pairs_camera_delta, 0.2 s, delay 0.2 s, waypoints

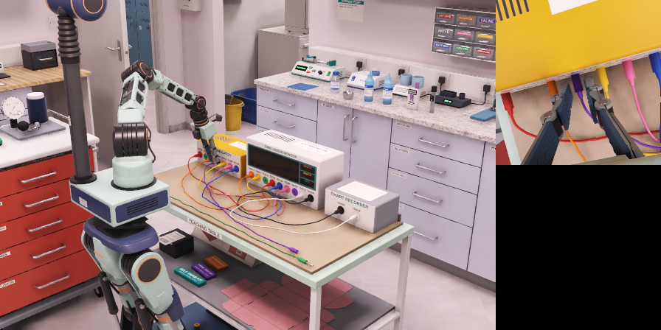R -154 -32 2702, 23 80 55, 68 27 -68, 23. Base. Camera 1036, 0 -93 -36

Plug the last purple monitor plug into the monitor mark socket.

position x=+22 y=+6 z=-94 rotation rx=-0.2 ry=+0.1 rz=+0.1 | base forward=+0 left=+0 turn_left=+0.0
